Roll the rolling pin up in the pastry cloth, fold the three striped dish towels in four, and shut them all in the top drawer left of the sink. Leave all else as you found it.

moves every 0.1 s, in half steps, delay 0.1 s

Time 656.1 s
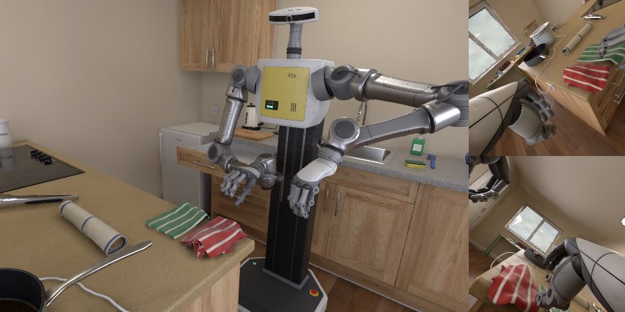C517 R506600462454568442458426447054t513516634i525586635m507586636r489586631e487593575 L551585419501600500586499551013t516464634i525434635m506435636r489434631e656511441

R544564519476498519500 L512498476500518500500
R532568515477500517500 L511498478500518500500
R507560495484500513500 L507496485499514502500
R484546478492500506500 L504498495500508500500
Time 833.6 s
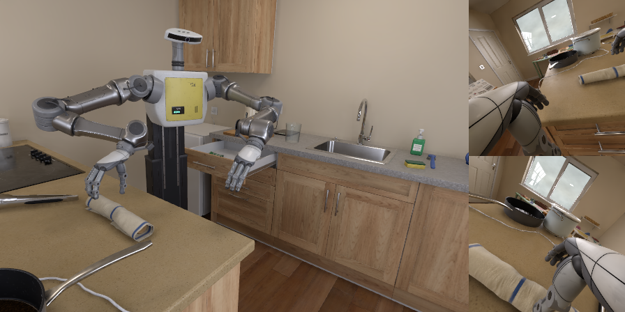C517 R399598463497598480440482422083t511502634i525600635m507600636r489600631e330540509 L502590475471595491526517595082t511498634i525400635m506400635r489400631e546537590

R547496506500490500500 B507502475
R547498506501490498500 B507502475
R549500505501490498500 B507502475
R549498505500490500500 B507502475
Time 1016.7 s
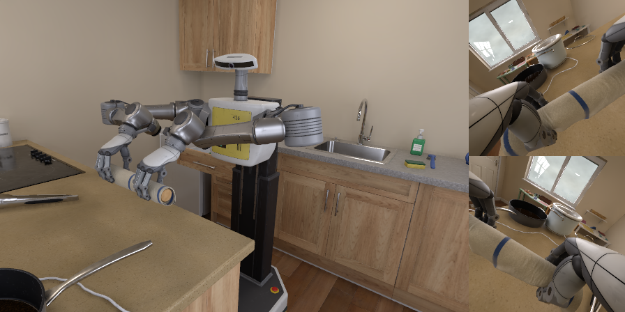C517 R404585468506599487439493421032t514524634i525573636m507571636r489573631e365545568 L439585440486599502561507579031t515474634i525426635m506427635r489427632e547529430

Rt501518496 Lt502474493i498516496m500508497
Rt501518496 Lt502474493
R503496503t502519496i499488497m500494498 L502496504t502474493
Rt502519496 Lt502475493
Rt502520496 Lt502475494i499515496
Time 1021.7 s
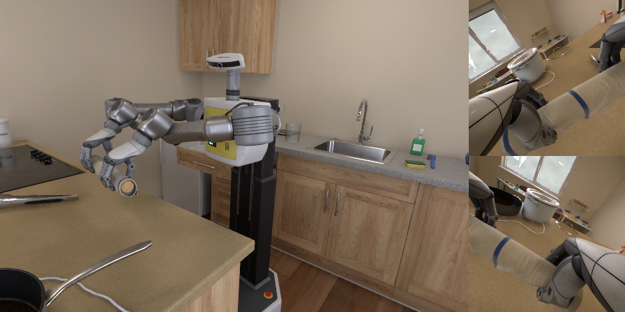C517 R380585488504599486426493433032t514524634i525573636m507571635r489573631e358545593 L410585455486599505573507567030t515474634i525427635m507428635r489427632e513529426

Rt502518496 Lt502477494 B502498490
Rt502518496 Lt502477494 B503498488
Rt502518496 Lt502477494 B503498486
Rt502518496 Lt502477494 B504497484
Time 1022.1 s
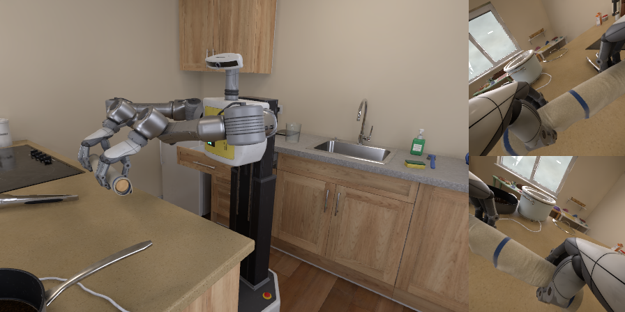C517 R376585492503599486424493435032t514524634i525573636m507571635r489573631e358545598 L405585458487599505575507565030t515474634i525427635m507428635r489427632e508529425

Rt502519496 Lt502477494 B504497483
Rt502519496 Lt502477494 B504497483
Rt502519496 Lt502477494 B504497483
Rt502518496 Lt502477494 B504496483
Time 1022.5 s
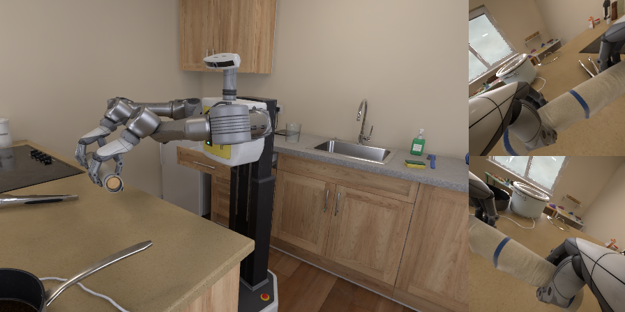C517 R370585498503599486421493439032t514524634i525573636m507571635r489573631e357545605 L397585463487599506579507562030t515474634i525427635m507428635r489427632e498529426

Rt502518496 Lt502477494 B503497484
Rt502518496 Lt502477494 B503497485
Rt502518496 Lt502477494 B503498487
Rt502518496 Lt502477494 B503498489
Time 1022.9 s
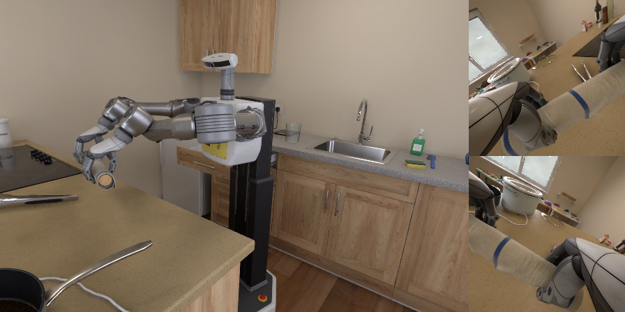C517 R364585505502599486419493442032t514524634i525573636m507571635r489573631e356545613 L389585469487599507581507558030t515474634i525427635m507428635r489427632e489529426

Rt502519496 Lt502477494 B502498490
Rt502519496 Lt502477494 B502498492
Rt502518496 Lt502477494 B501499495
Rt502518496 Lt502477494
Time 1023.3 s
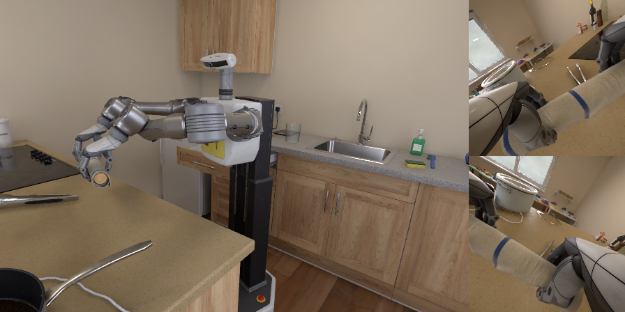C517 R361585509502599486417493445032t514524634i525573636m507571635r489573631e356545617 L385585472487599507583507555030t515474634i525427635m507428635r489427632e483529427

Rt502518496 Lt502477494 B500500499
Rt502519496 Lt502477494 B501500497
Rt502519496 Lt502477494 B501499494
Rt502519496 Lt502477494 B502498492
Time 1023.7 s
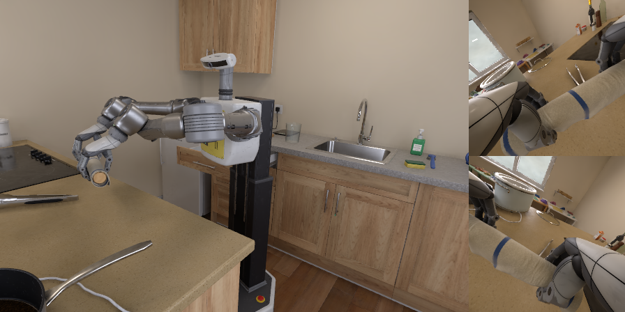C517 R360585510501599486416493445032t514524634i525573636m507571635r489573631e356545618 L384585473487599507583507555030t515474634i525427635m507428635r489427632e482529427

Rt502518496 Lt502477494 B502498490
Rt502518496 Lt502477494 B503498488
Rt502518496r500498500 Lt502477494 B503497486
Rt502518496 Lt502477494 B503497485
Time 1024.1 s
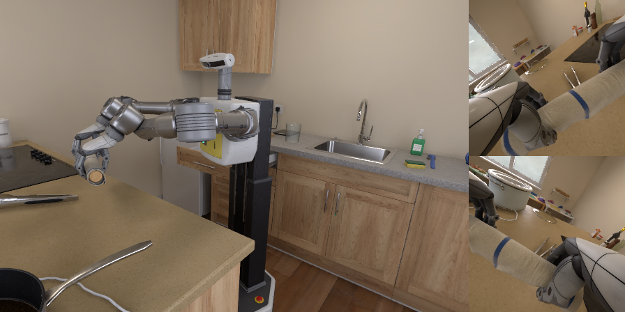C517 R357585515501599485415493448032t514524634i525573636m507571635r489573631e356545623 L380585477488599507585507552030t515474634i525427635m507428635r489427632e476529428

Rt502518496 Lt502477494 B504497484
Rt502518496r500497499 Lt502477494 B504497483
Rt502518496 Lt502477494 B504497483
Rt502518496 Lt502477494 B504497483
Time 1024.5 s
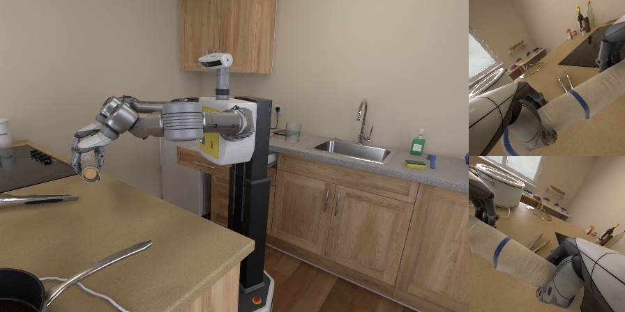C517 R352585522500599485412493452032t514524634i525573636m507571635r489573632e357545630 L373585483488599508587507548030t515474634i525427635m507428635r489427632e467529430

Rt502518496 Lt502477494 B504497484
Rt501518496 Lt502477494 B503497484
Rt501518496 Lt502477494 B503497486
Rt501518496 Lt502476494 B503498487
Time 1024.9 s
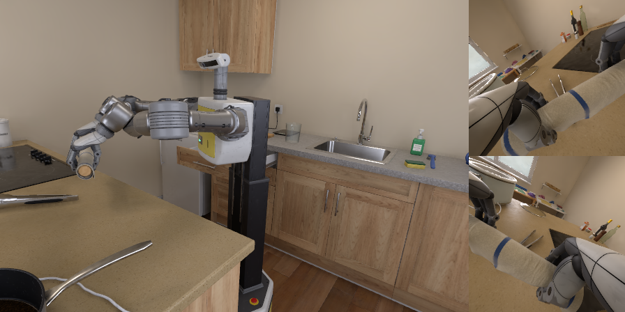C517 R348585530500599485410493456032t514524634i525573636m507571635r489573631e357545637 L367585490488599509590507544030t515474634i525427635m507428635r489427632e458529432

Rt501518496 L503496503500502500500t502476494 B502498489
Rt501518496 Lt502477494 B502498491
Rt501518496 Lt502477494 B502499494
Rt501518496 Lt502477494 B501500496
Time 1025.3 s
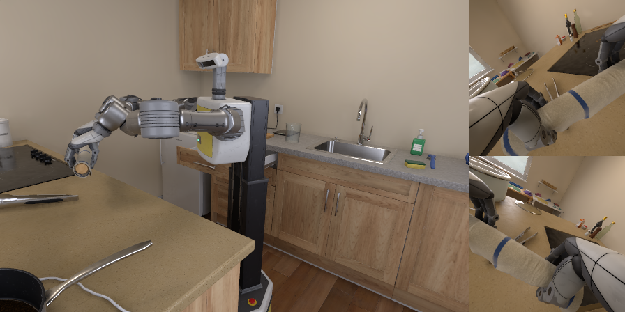C517 R345585535499599485409493459032t514524634i525573636m507571635r489573631e358545642 L363585495489599509591507540030t515474634i525427635m507428635r489427632e452529434

Rt501518496 Lt502477494
Rt501518496 Lt502477494 B500499499
Rt501518496 Lt502477494 B501499497
Rt501518496 Lt502477494 B502499493
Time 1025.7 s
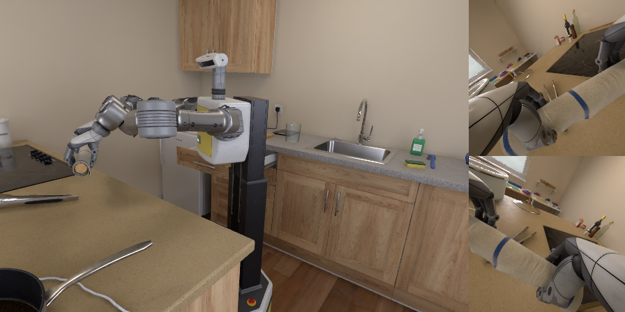C517 R344585536499599485409493460032t514524634i525573636m507571635r489573631e358545643 L362585496489599509592507540030t515474634i525427635m507428635r489427632e450529434

Rt501518496 Lt502477494 B502499491
Rt501518496i499489497 Lt502477494 B502498489
Rt501518496 Lt502477494 B503497487
Rt501518496 Lt502477494 B503497486
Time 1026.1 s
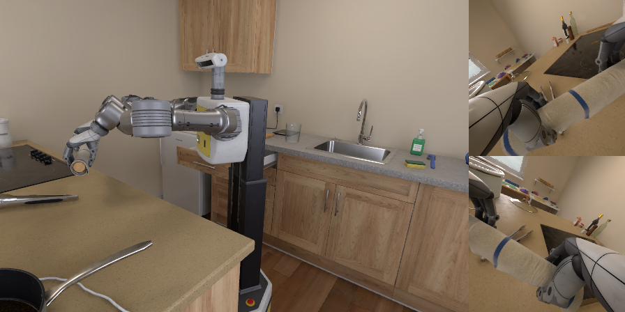C517 R342585540499599486408493462032t514524634i525573636m507571635r489573631e359545647 L358585499489599510593506537030t515474634i525427635m507428635r489427632e446529435

Rt501518496 Lt502477494 B503497485
Rt501518496 Lt502477494 B504497483
Rt501518496 Lt502477494 B504497482
Rt501518496 Lt502477494 B504497483
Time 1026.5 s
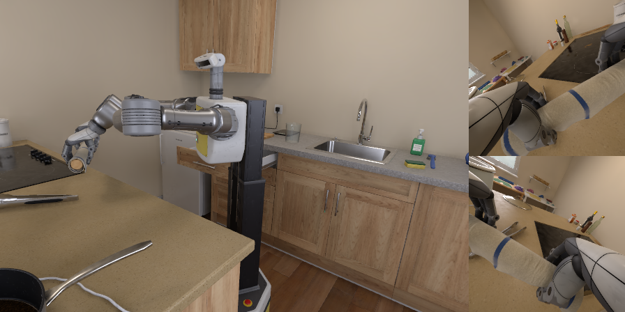C517 R339585548498599486406493467031t514524634i525572636m507571635r489573631e360545654 L353585507490599510594507533030t515474634i525427635m507428635r489427632e438529439

Rt501518496 Lt502477494 B504497484
Rt501518496 Lt502477494 B504497484
Rt501518496 Lt502477494 B503497485
Rt501518496 Lt502477494 B503497486
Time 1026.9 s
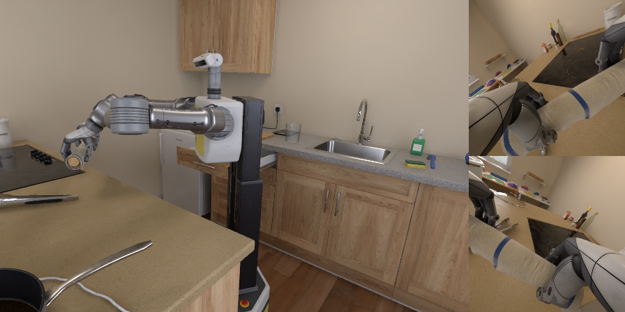C517 R335585557497599486404493472031t514524634i525572636m507571635r489573631e362545661 L348585514490599511596507528030t515474634i525427635m507428635r489427632e429529442

Rt501518496 Lt502477494 B503498488
Rt501518496 Lt502477494 B502498490
Rt501518496 Lt502477494 B501499493
Rt501518496 Lt502477494 B501499495
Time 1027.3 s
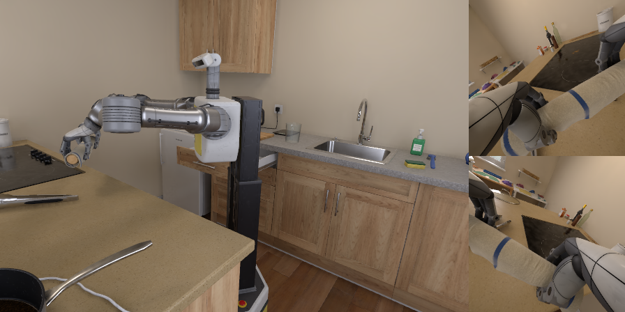C517 R333585563497599486403493475031t514524634i525572636m507571635r489573631e364545666 L344585520491599511597506525030t515474634i525427635m507428635r489427632e422529445

Rt501518496 Lt502477494
Rt501518496 Lt502477494 B501500498
Rt501518496 L502498501t502477494 B501500497
Rt501518496 Lt502477494 B501499495
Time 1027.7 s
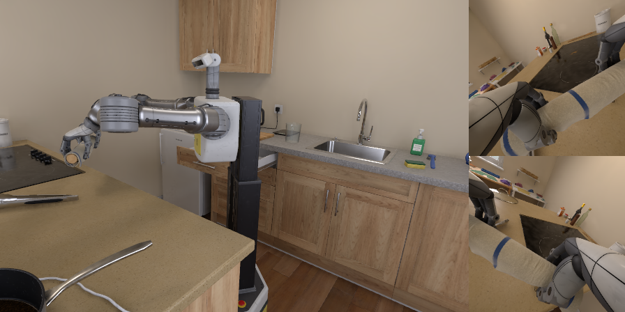C517 R333585565497599486403493476031t514524634i525572636m507571635r489573631e364545668 L343585522491599511597507524030t515474634i525427635m507428635r489427632e420529446

Rt501518496 Lt502477494 B501498493
Rt501518496 Lt502477494 B502498490
Rt501518496 Lt502477494 B503498488
Rt501518496 Lt502477494 B503498486
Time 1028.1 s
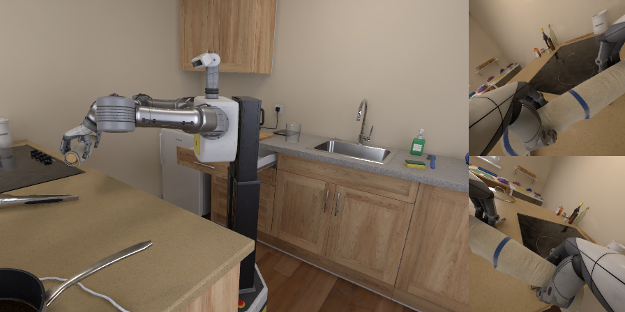C517 R332585569496599486403493478031t514524634i525572636m507571635r489573631e366545671 L341585526491599511597507522030t515474634i525427635m507428635r489427632e417529448

Rt501518496 Lt502477494 B503497485
Rt501517496 Lt502477494 B504497484
Rt501517496m499495498 Lt502477494 B504497483
Rt501517496 Lt502477494 B504497482
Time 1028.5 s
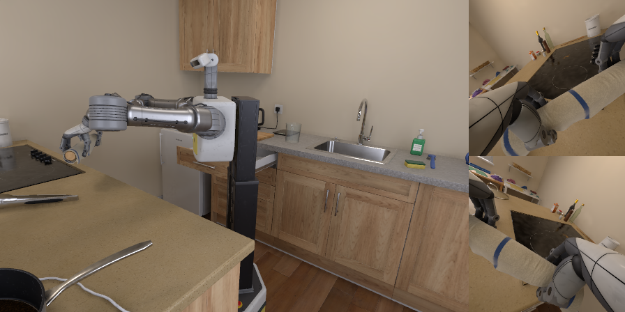C517 R330585576496599486402493482031t514524634i525572636m507571635r489573631e368545677 L337585533491599512598507517030t515474634i525427635m507428635r489427632e409529452

Rt502519496 Lt502477494 B504497483
Rt502520496i498488497m500495498 Lt502477494 B504497484
Rt502520495 Lt502477494 B503497485
Rt502520495 Lt502477494 B503497486
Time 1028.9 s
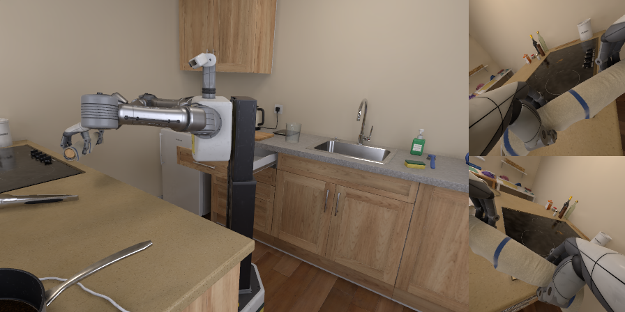C517 R328585585495599486401493487031t514525634i525572636m506570635r489573631e371545684 L333585542492599512599507512030t515474634i525427635m507428635r489427632e401529457

Rt502519496i499488497 Lt502477494 B503498488
Rt501519496 Lt502477494 B502498490
Rt501518496 Lt502477494 B502498492
Rt501518496 Lt502477494 B501499495
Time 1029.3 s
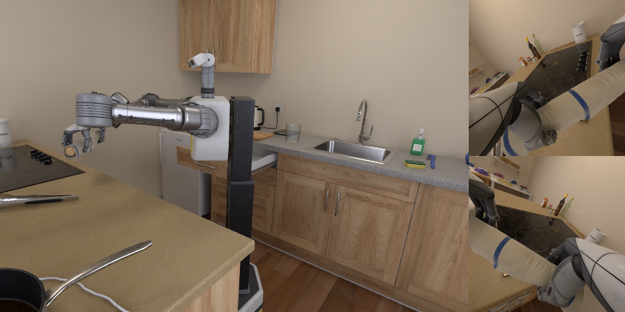C517 R327585592494599486401493491030t514525634i525572636m506570635r489572631e374545689 L330585548493599512599506509030t515473634i525427635m507428635r489427632e395529461

Rt501518496i499489497 Lt502477494
Rt501517496 Lt502477494 B500500498
Rt501517496 Lt502477494 B501499497
Rt501517496 Lt502477494 B501499495
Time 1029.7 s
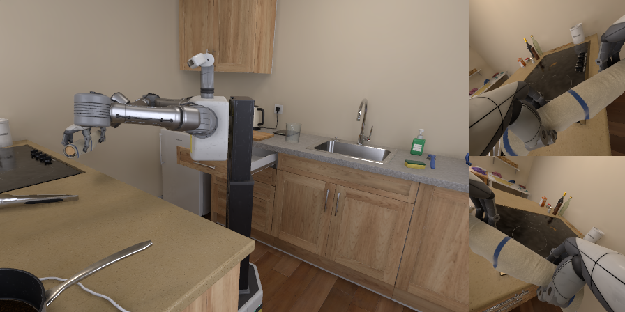C517 R327585594494599487401493492030t514525634i525572636m506570635r489572631e374545691 L330585550493599512600507507030t515473634i525427635m507428635r489427632e393529463

Rt501518496 Lt502477494 B502499493
Rt501518496i499488497 Lt502477494 B503498490
Rt501519496 Lt502477494 B503498488
Rt501518496 Lt502477494 B503497487
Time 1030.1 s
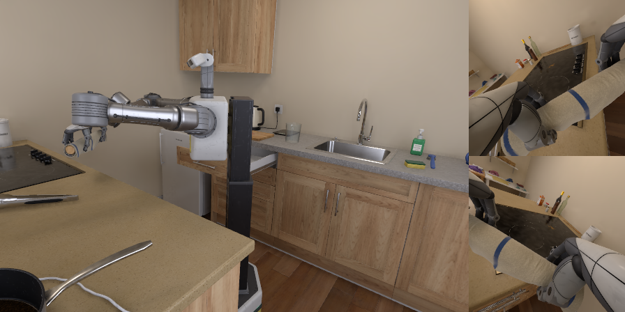C517 R326585598494599487400493494030t514525634i525572636m506570635r489572631e376545693 L328585554493599513600507505030t515473634i525427635m507428635r489427632e390529465

Rt501518496 Lt502477494 B503497485
Rt501518496i499489497 Lt502477494 B503497484
Rt501518496 Lt502477494 B504497483
Rt501517496 Lt502477494 B504497483
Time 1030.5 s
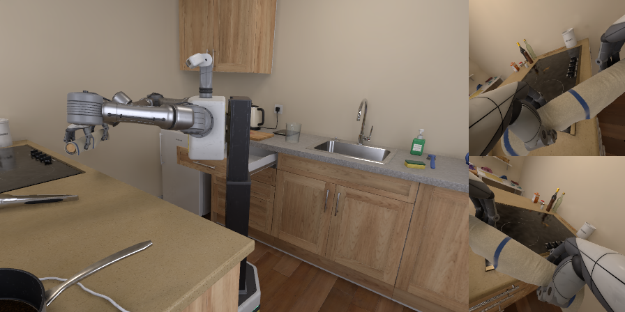C517 R325585606493599487400493499030t514525634i525572636m506570635r489572631e379545699 L325585562493599513600507501030t515473634i525427635m507428635r489427632e384529470

Rt501517496 Lt502477494 B504497483
Rt501518496 Lt502477494 B504497484
Rt501518496 Lt502477494 B503497485
Rt501518496i499488497 Lt502477494 B503497486
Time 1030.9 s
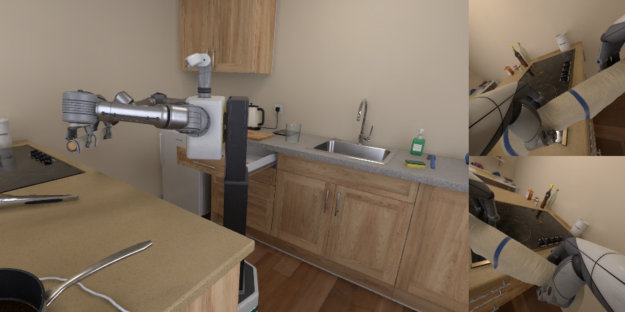C517 R325585615493599487400493504030t514525634i525572636m506570635r489572631e383545705 L323585571494599513600506496030t515473634i525427635m507428635r489427632e376529477

Rt501518496 Lt502477494 B503498487
Rt501518496 Lt502477494 B502498490
Rt501518496 Lt502477494 B501499492
Rt501518496i499489497 Lt502477494 B501499495
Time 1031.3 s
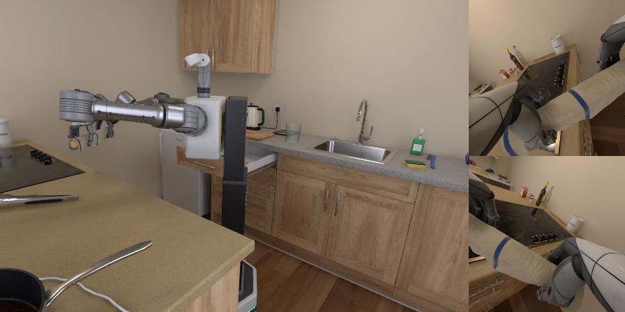C517 R325585622492599487401493507030t514525634i525572636m506570635r489572631e387545710 L321585578495599513599506492030t515473634i525427635m507428635r489427632e371529482

Rt501518496 Lt502477494 B501499497
Rt501518496 Lt502477494
Rt501518496 Lt502477494 B501500497
Rt501518496 Lt502477494 B501499495
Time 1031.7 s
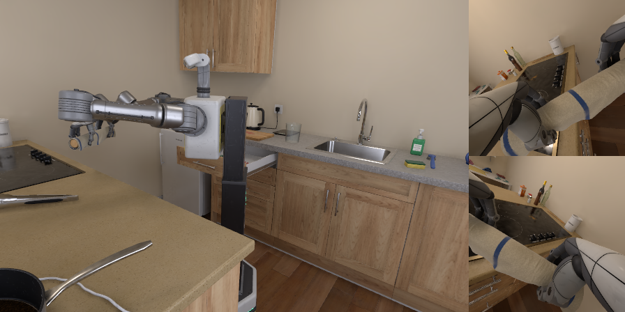C517 R325585624492599488401493508030t514525634i525572636m506570635r489572631e388545711 L321585580495599513599507491030t515473634i525427635m507428635r489427632e370529483

Rt501518496 Lt502477494 B502499492
Rt501518496 Lt502477494 B502498490
Rt501518496 Lt502477494 B503498488
Rt501518496 Lt502477494 B503497487
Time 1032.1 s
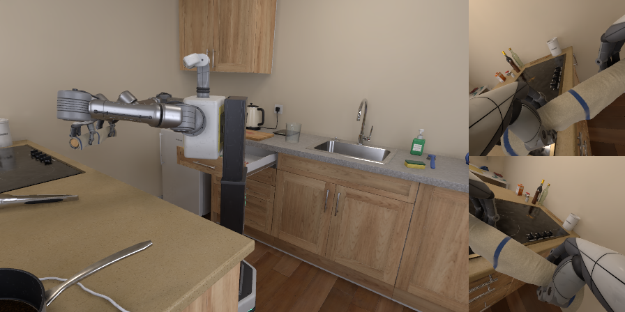C517 R325585628492599488401493511030t514525634i525572636m506570635r489572631e390545714 L320585584495599514599507489030t515473634i525427635m507428635r489427632e367529486

Rt501518496 Lt502477494 B503497485
Rt501518496 Lt502477494 B503497484
Rt501518496 Lt502477494 B504497483
Rt501518496 Lt502477494 B504497483
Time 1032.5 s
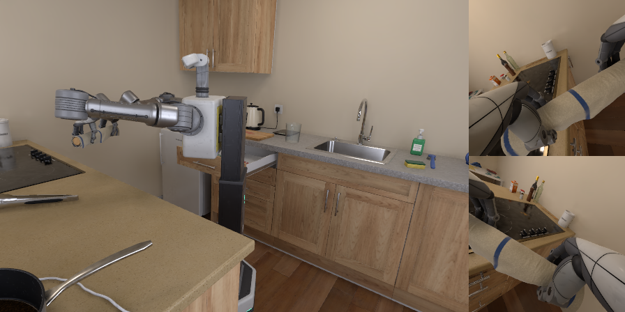C517 R326585636491599488401493515030t515526634i525572636m506570635r489572631e394545719 L319585592496599514599507485030t515473634i525427635m507428635r489427632e361529493

Rt501518496 Lt502477494 B504497483
Rt501518496 Lt502477494 B504497484
Rt501518496 Lt502477494 B504497485
Rt501518496 Lt502477494 B503498486
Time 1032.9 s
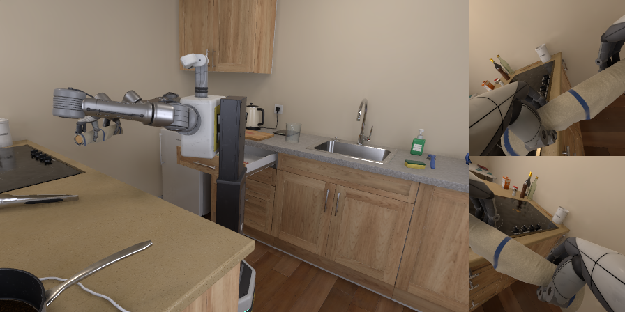C517 R326585645491599489402493520030t515526634i525572636m506570635r489572631e399545724 L317585602496599514598507480030t515473634i525427635m507428635r489427632e355529500

Rt501518496 Lt502477494 B502498488
Rt501518496 Lt502477494 B502498490
Rt501518496 Lt502477494 B502498492
Rt501518496 Lt502477494 B501499495
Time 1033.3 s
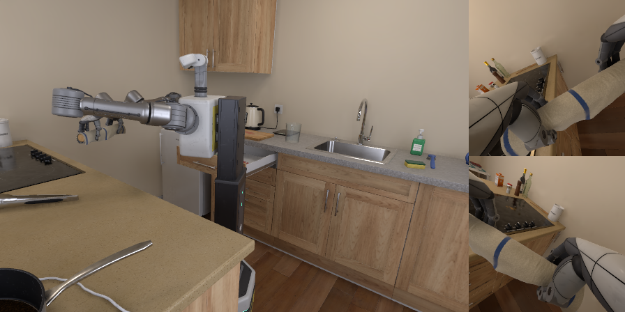C517 R328585651490599489403493523030t515526634i525572636m506570635r489572631e403545728 L317585609497599514597507476030t515473634i525427635m507428635r489427632e351529506

Rt501518496 Lt502477494 B500500498
Rt501518496 Lt502477494 B500500498
Rt501518496 Lt502477494 B501499497
Rt501518496 Lt502477494 B502499495
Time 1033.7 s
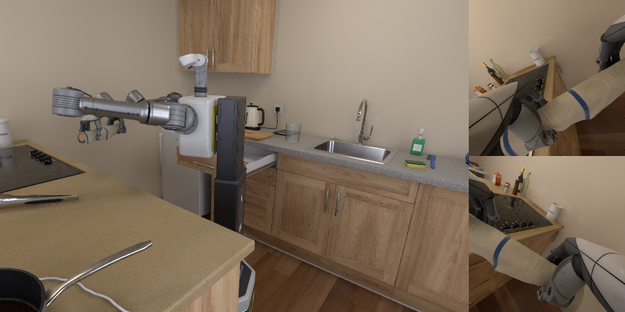C517 R328585653490599489403493525030t515525634i525572636m506570635r489572631e405545729 L317585611497599514597507475030t515473634i525427635m507428635r489427632e349529507

Rt501518496 Lt502477494 B502499492
Rt501518496 Lt502477494 B502498490
Rt501518496 Lt502477494 B503498488
Rt501518496 Lt502477494 B503497486
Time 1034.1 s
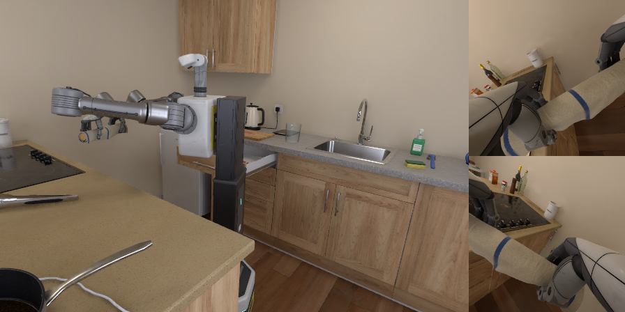C517 R329585657490599489404493527030t515526634i525572636m506570635r489572631e407545732 L317585615497599514596506473030t515473634i525427635m507428635r489427632e347529511

Rt501518496 Lt502477494 B503497485
Rt501518496 Lt502476494 B504497484
Rt501518496 Lt502476494 B504497483
Rt501518496 Lt502477494 B504497483
